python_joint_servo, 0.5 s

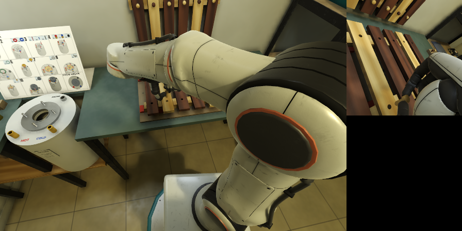R joints -40 2 114 -70 88 75, 492 163 92, -4 -14 -99, 69 -72 8, 2, tips 25 50 154, 26 82 156, 9 64 89, -15 61 79, -31 60 72. Torso joints 367. Camera 13 155 603, 58 -2 -81, -3 -100 0
arm.servo_j([-0.696, 0.037, 1.993, -1.215, 1.537, 1.306])
arm.gripper.move(0.002)
arm.move_thumb(0.025, 0.050, 0.154)
arm.move_index(0.026, 0.082, 0.156)
arm.move_middle(0.009, 0.064, 0.089)
arm.move_ring(-0.015, 0.061, 0.079)
arm.move_little(-0.031, 0.060, 0.072)
torso.move(0.367)

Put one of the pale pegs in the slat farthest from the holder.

arm.servo_j([-0.819, 0.151, 1.857, -1.209, 1.646, 1.325])
arm.gripper.move(0.000)
arm.move_thumb(0.026, 0.057, 0.151)
arm.move_index(0.027, 0.074, 0.153)
arm.move_ring(-0.015, 0.062, 0.079)
arm.move_little(-0.030, 0.059, 0.073)
